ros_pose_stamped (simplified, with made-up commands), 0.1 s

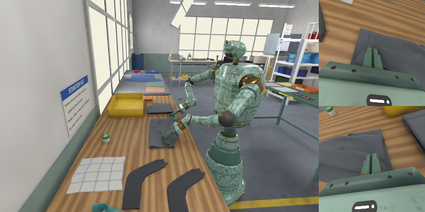R 461 -200 879, 82 -4 -57, -5 -100 -2, 4. L 585 150 864, 78 -4 -62, -6 -100 0, 4. Base. Camera 792 1217 1518, -13 -92 -36, -99 13 2
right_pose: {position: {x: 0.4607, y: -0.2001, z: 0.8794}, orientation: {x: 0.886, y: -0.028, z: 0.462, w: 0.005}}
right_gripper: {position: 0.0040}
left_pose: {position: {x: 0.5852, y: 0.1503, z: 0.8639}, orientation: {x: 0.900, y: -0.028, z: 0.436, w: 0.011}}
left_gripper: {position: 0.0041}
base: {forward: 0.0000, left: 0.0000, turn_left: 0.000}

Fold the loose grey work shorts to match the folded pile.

right_pose: {position: {x: 0.4630, y: -0.2003, z: 0.8837}, orientation: {x: 0.886, y: -0.027, z: 0.463, w: 0.007}}
right_gripper: {position: 0.0010}
left_pose: {position: {x: 0.5862, y: 0.1502, z: 0.8658}, orientation: {x: 0.899, y: -0.028, z: 0.436, w: 0.011}}
left_gripper: {position: 0.0016}
base: {forward: -0.0002, left: 0.0001, turn_left: 0.000}
